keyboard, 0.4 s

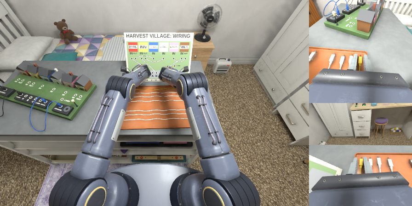R 251 659 615, 85 52 12, 14 0 -99, 18. L -251 657 600, -85 52 -3, -3 0 100, 18. Base. Head 0 54. Camera 696, 0 81 58, 100 0 0

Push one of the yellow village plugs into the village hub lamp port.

R> d2 f6 w1 l1 L> d1 f7 w1 i1 j1
